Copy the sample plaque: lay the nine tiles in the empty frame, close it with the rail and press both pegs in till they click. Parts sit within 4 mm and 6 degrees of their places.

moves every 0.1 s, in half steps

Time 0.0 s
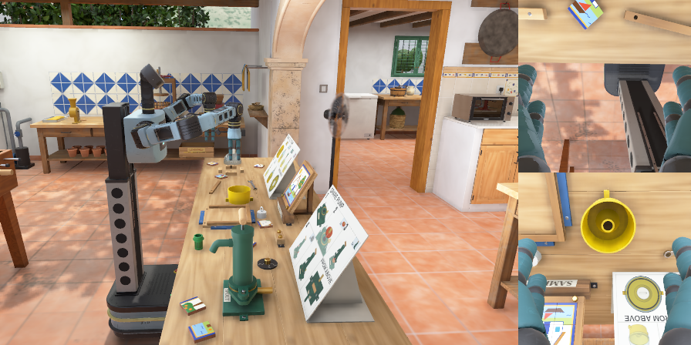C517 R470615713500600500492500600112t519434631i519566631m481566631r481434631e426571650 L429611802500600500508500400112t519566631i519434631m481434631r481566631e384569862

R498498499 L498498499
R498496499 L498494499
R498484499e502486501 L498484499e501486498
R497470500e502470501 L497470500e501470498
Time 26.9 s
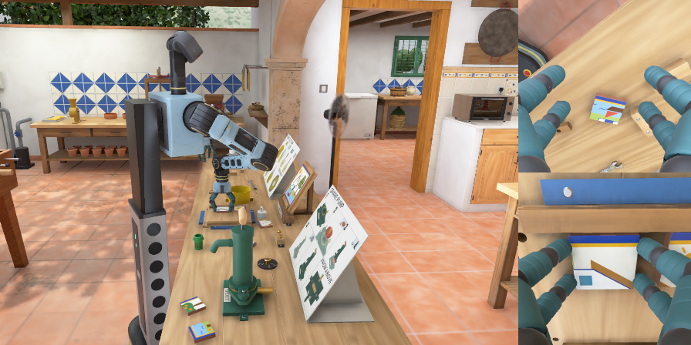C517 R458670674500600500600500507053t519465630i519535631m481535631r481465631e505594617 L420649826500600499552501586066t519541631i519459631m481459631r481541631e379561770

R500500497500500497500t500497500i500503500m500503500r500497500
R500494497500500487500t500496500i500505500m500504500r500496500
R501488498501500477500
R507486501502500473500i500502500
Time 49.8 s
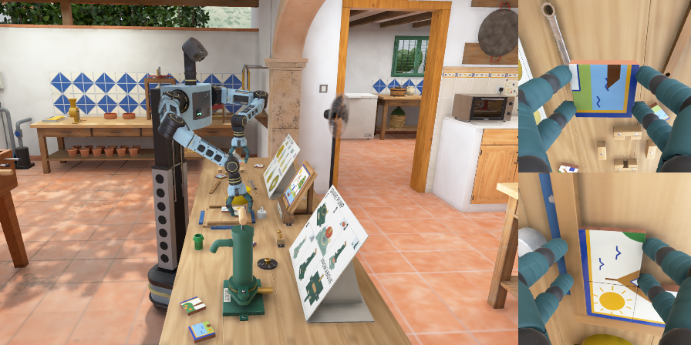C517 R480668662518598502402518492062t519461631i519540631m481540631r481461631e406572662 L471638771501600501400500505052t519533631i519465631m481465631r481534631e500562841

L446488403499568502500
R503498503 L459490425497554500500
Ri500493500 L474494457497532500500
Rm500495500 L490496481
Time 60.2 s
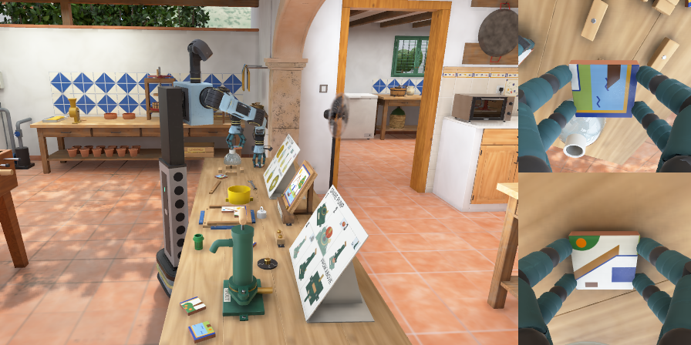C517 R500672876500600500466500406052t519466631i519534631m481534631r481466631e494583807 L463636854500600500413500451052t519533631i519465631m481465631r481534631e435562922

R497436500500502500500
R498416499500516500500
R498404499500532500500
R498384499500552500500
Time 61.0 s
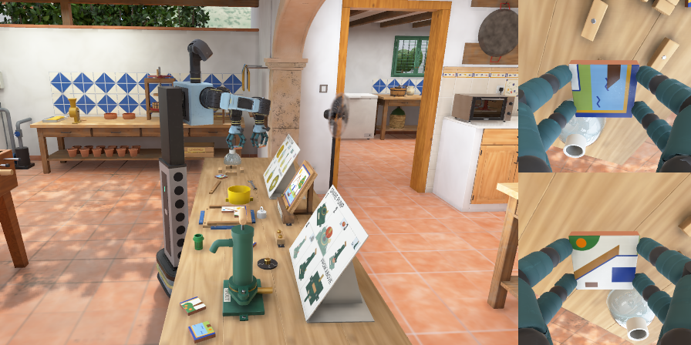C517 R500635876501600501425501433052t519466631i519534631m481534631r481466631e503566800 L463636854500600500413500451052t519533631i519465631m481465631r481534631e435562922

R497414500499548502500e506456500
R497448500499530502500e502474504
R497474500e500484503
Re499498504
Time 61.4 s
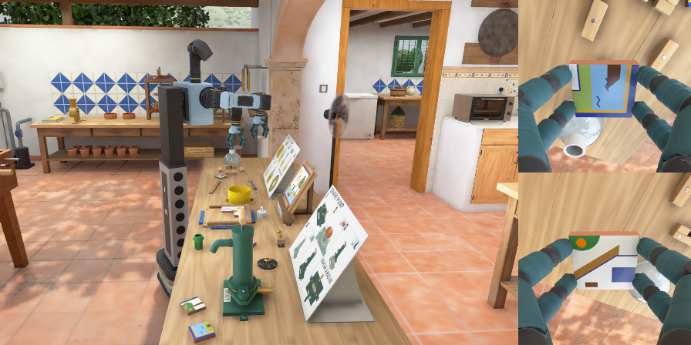C517 R500624876501600501413501451052t519466631i519534631m481534631r481466631e504560800 L463636854500600500413500451052t519533631i519465631m481465631r481534631e435562922

hold
hold
hold
B498497499
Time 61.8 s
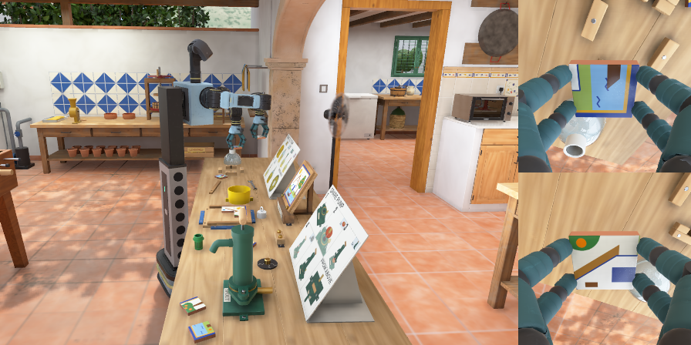C517 R500624876500600500413500452052t519466631i519534631m481534631r481466631e503561800 L463636854500600500413500451052t519533631i519465631m481465631r481534631e435562922

B495491496
B492484493
B489478490
B486473487
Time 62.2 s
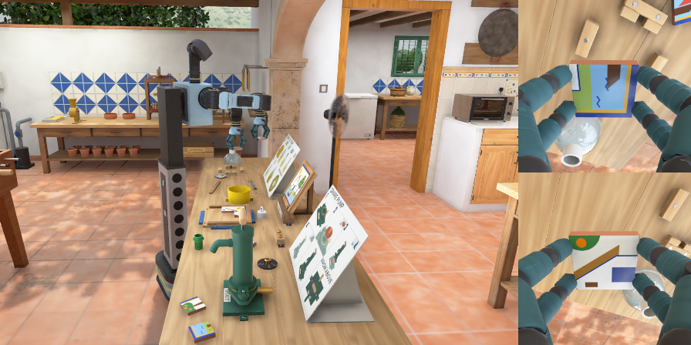C517 R502624865500600500411500454052t519466631i519534631m481534631r481466631e503560790 L464636844500600500412500453052t519533631i519465631m481465631r481534631e437562914

B483467484
B480461482
B477457480
B474453478
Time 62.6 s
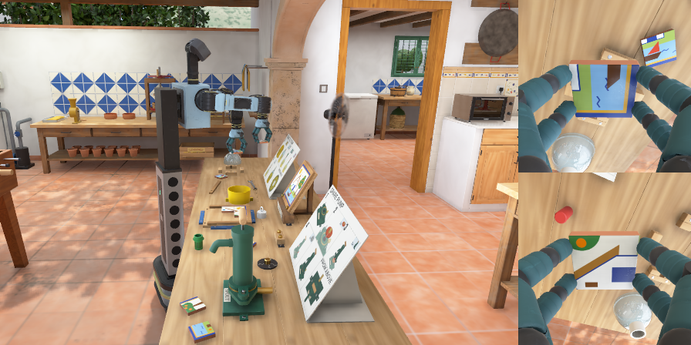C517 R504624839500600500409500459052t519466631i519534631m481534631r481466631e502560766 L466636820500600500409500459052t519533631i519465631m481465631r481534631e442562893

B472448476
B471445475
R500498494 B469442473
B468440472
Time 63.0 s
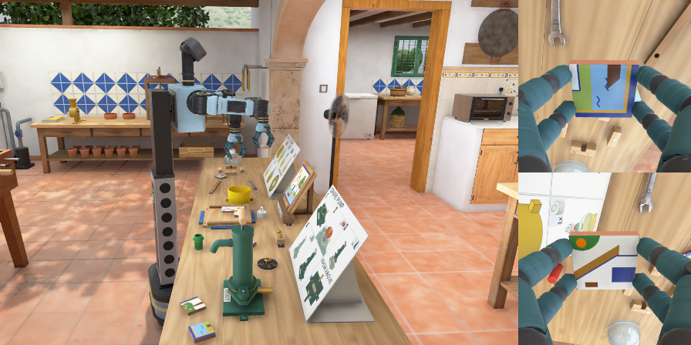C517 R506624802500600500406500466052t519466631i519534631m481534631r481466631e497560730 L465636786500600500406500466052t519533631i519465631m481465631r481534631e448562862

B467439472
B467438471
B466437471
B466438471
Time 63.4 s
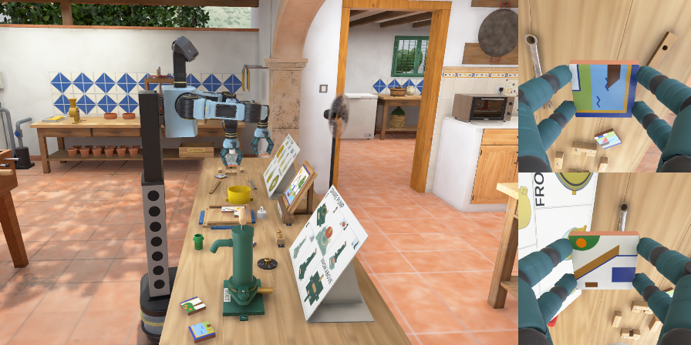C517 R504624760500600500403500475052t519466631i519534631m481534631r481466631e489560690 L462636748500600500403500474052t519533631i519465631m481465631r481534631e452562826

B467439471
B468441472
B469443474
B471445475
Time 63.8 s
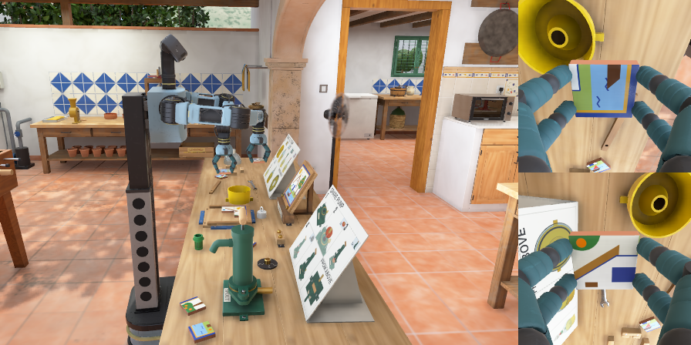C517 R499624726500600500402500482052t519466631i519534631m481534631r481466631e478561653 L457636717500600500402500482052t519533631i519465631m481465631r481534631e452562791

B473449476
B475453478
B477457480
B480462483
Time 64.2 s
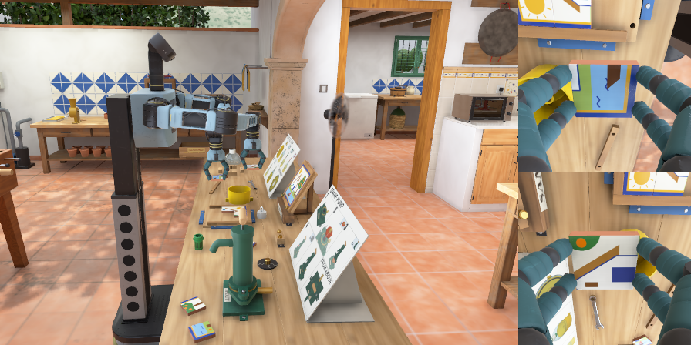C517 R492624695500600500401500489052t519466631i519534631m481534631r481466631e466561624 L450636689500600500401500488052t519533631i519465631m481465631r481534631e450562763

B483468485
B486474488
B489479491
B493485493
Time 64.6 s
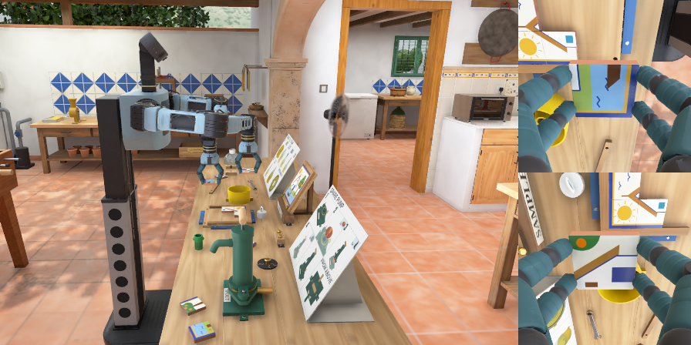C517 R487624676500600500400500493052t519466631i519534631m481534631r481466631e459561608 L444636672500600500400500493052t519533631i519465631m481465631r481534631e448562748

B496492496
hold
hold
L497524503
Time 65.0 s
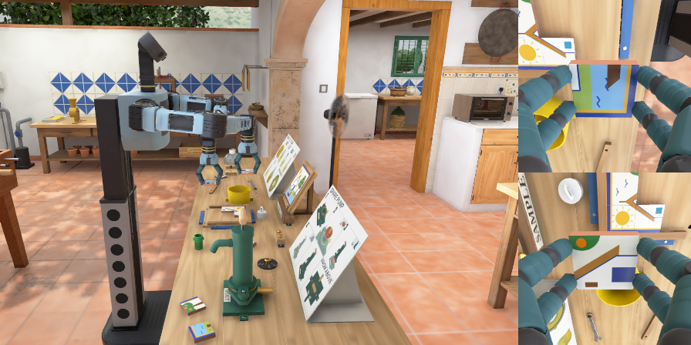C517 R487624675500600500400500493052t519466631i519534631m481534631r481466631e457561605 L444636671500600500400500493052t519533631i519465631m481465631r481534631e447562745

L497550497
L495580493
L495594493
L495598496498500499500
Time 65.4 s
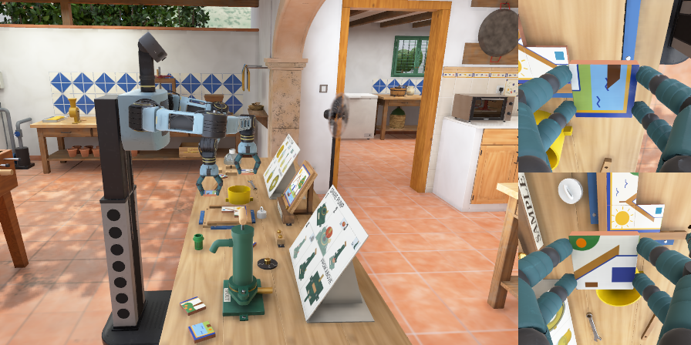C517 R487624675500600500400500493052t519466631i519534631m481534631r481466631e457561605 L444651670499600501400499493052t519533631i519465631m481465631r481534631e447568742

L496592499
L496574499
L496554499
L497530497
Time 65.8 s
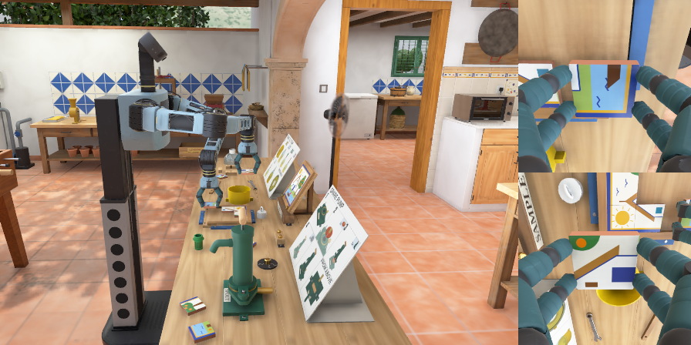C517 R487624675500600500400500493052t519466631i519534631m481534631r481466631e457560605 L444664670500600500400500493052t519533631i519465631m481465631r481534631e446576739

hold
hold
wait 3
L499500502
L497500503
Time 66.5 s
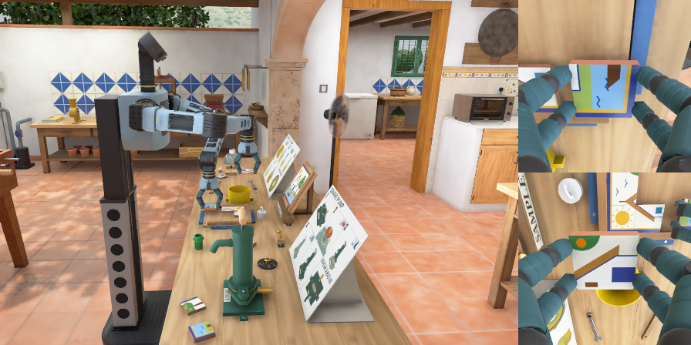C517 R487624675500600500400500493052t519466631i519534631m481534631r481466631e457561605 L444665670500600500400500493052t519533631i519465631m481465631r481534631e445577739

hold
hold
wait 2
L497500503
L496502507500498500500
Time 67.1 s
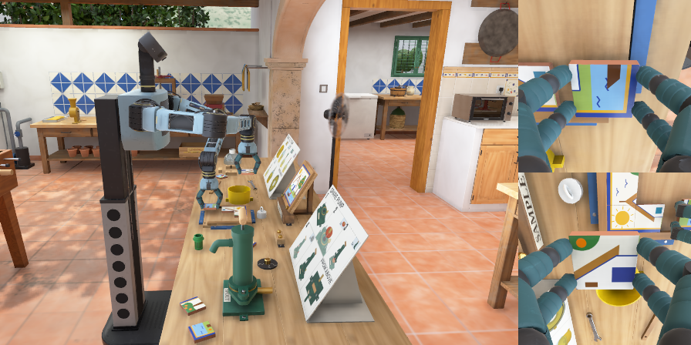C517 R487624675500600500400500493052t519466631i519534631m481534631r481466631e457561605 L443665670500600500400500493052t519533631i519465631m481465631r481534631e445577739

L495504512
L495506512
L498510509
L499512504
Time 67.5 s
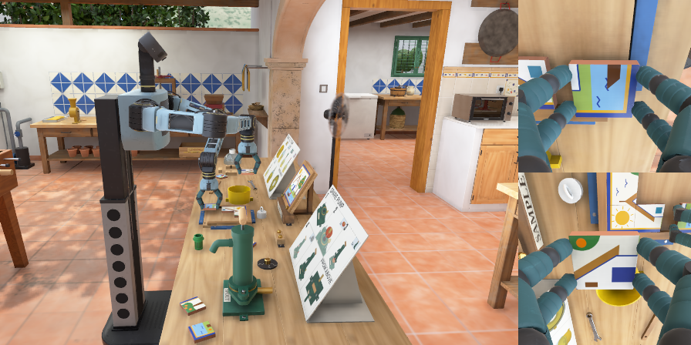C517 R487624675500600500400500493052t519466631i519534631m481534631r481466631e457561605 L443666672500600500400500492052t519533631i519465631m481465631r481534631e445577741

L499512502
L498512499
L498512499
L497510500
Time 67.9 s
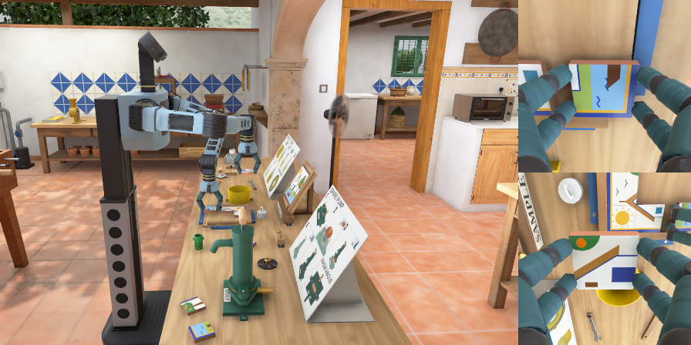C517 R487624675500600500400500493052t519466631i519534631m481534631r481466631e457561605 L443669672500600500400500492052t519533631i519465631m481465631r481534631e445578740

L497510500
hold
L497504500
hold
hold
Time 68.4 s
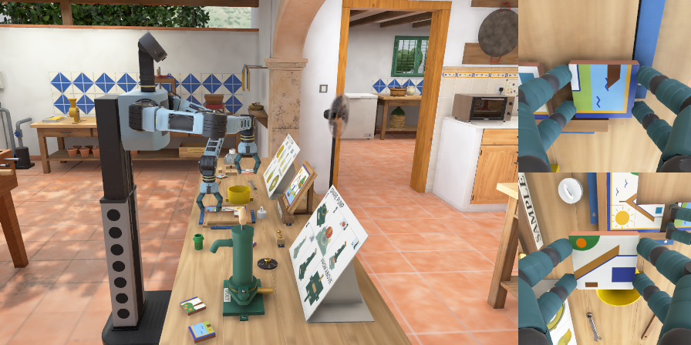C517 R487624675500600500400500493052t519466631i519534631m481534631r481466631e457561605 L443670672500600500400500492053t519534631i519465631m481465631r481534631e444579740

L500500500t500494499i500511498m500511498r500490498
Lt500499500i500502500m500502500r500498500
Lt500502500i500498500m500498500r500502500
L500500500t500503500i500496500m500496500r500503500
L500494500501500490500t500504500i500496500m500496500r500504500
L500488503501500477500
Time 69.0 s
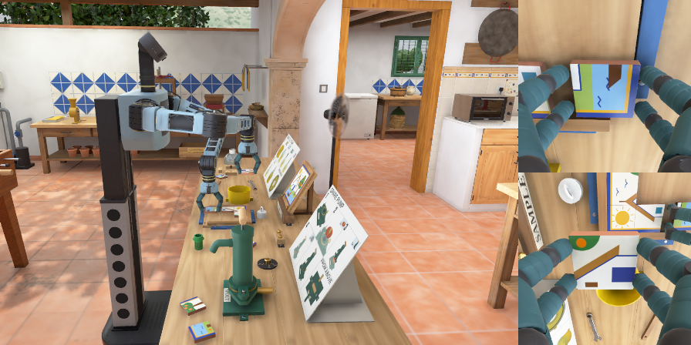C517 R487624675500600500400500493052t519466631i519534631m481534631r481466631e457561605 L444670672503600500400503492060t519538631i519461631m481462631r481538631e444579740

L507486504502500470500i500499500
L517488504501500472500
L526492504501500480500
L529496506
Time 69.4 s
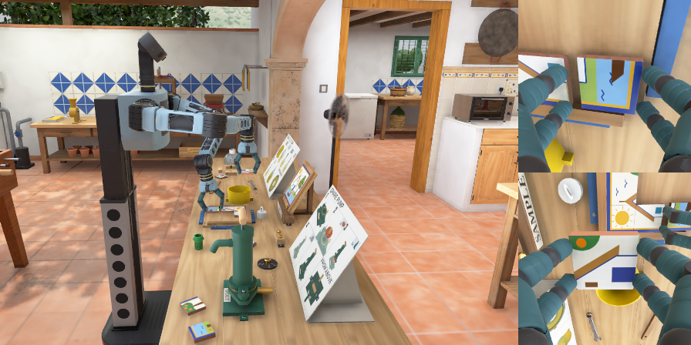C517 R487624675500600500400500493052t519466631i519534631m481534631r481466631e457561605 L447668673518598501402518492062t519539631i519461631m481461631r481539631e445577739

L527500505
L520500504
hold
L504498501
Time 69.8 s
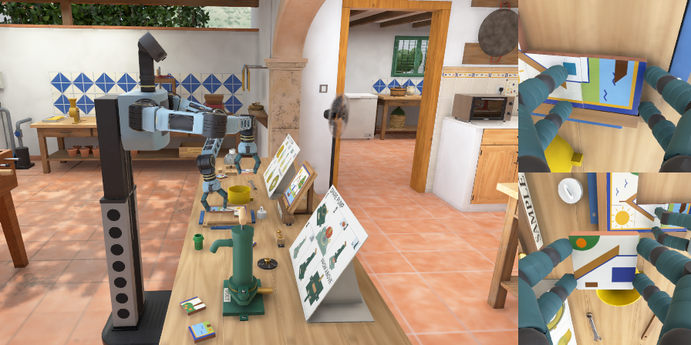C517 R487624675500600500400500493052t519466631i519534631m481534631r481466631e457561605 L450668673519598501402519492064t519541631i519461631m481461631r481541631e445577739

Lt500498500
Lr500498500
Lt500497500r500497500
hold
Lt500496500r500496500
Lt500498500i500497500m500498500r500498500
L497498500
L492496501i500498500m500498500
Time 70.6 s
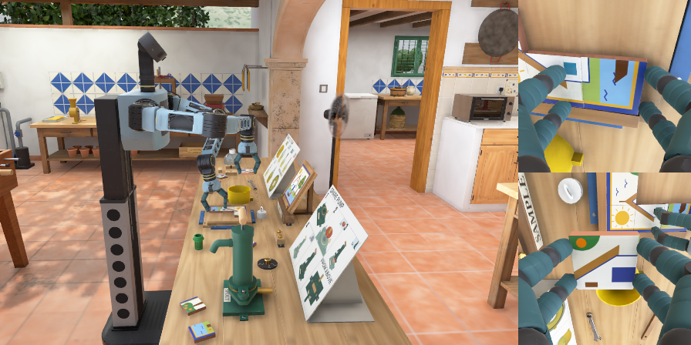C517 R487624675500600500400500493052t519466631i519534631m481534631r481466631e457561605 L450668673519598501402519492066t519541631i519459631m481459631r481541631e445577739

L490486499t500499500r500499500
L492472501
L492448503t500501500r500501500
L494430513500496500500
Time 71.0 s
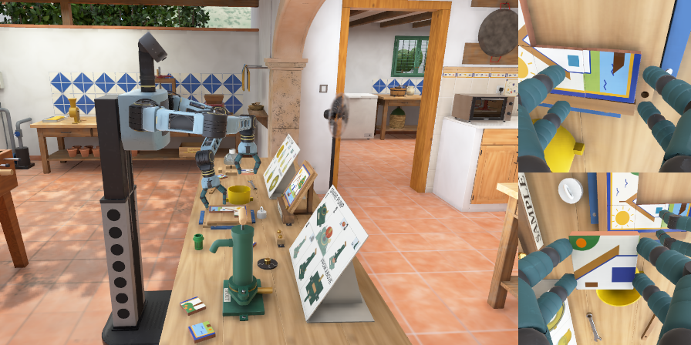C517 R487624675500600500400500493052t519466631i519534631m481534631r481466631e457561605 L449661674519598501402519492065t519540631i519459631m481459631r481540631e446574741

L494422537500480503500t500502500
L495426567500462503500r500501500
L494448603500444506500
R496502499 L493470631499434507500
